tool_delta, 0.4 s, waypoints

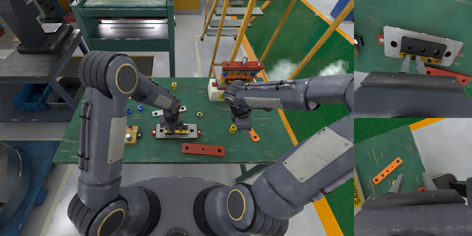R 309 562 317, 49 86 -13, -26 0 -97, 52. L -27 694 386, -1 100 0, 99 1 10, 15. Base. Head 0 56. Camera 765, 0 83 56, 100 0 0

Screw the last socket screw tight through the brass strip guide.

R500500500 L500500500500500398500 B500500500
